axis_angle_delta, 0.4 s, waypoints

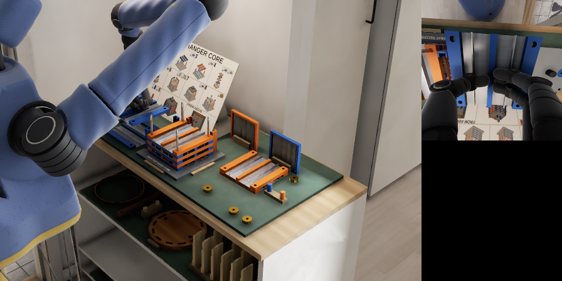R 595 142 130, 1 0 -100, 0 100 0, 4, tips 0 -15 159, 15 12 160, -15 12 161. Camera -580 -1558 1247, 57 64 -52, 75 -67 0

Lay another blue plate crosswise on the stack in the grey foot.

position: 0.7 -5.8 8.8; rotation: -0.01 0.02 1.00 18.4; gripper: 0.0; thumb: 0.0 0.6 -0.4; index: 0.0 -0.4 -0.2; middle: 0.0 -0.5 -0.3
